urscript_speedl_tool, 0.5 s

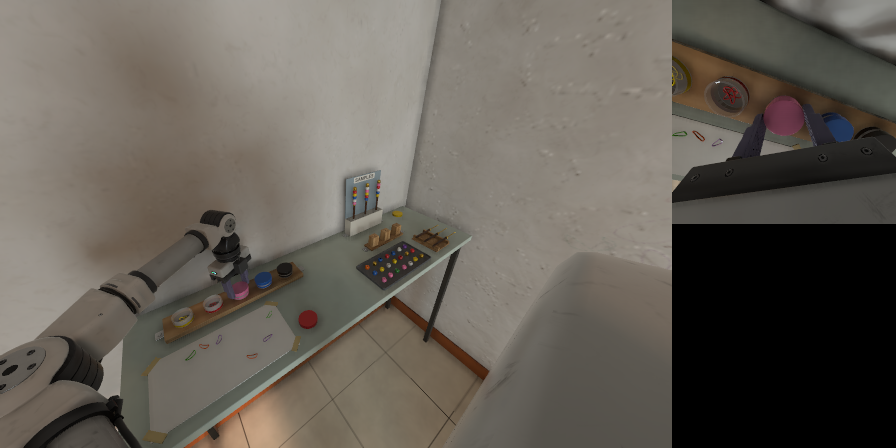R -297 512 489, 0 100 0, 33 0 94, 52. Base. Camera 552, 0 51 86, 100 0 0

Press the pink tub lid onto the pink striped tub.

speedl(in_tool([0.000, 0.000, 0.023, 0.00, 0.00, 0.00]), a=5)
rq_move(157)
set_base([0.000, 0.000, 0.000])
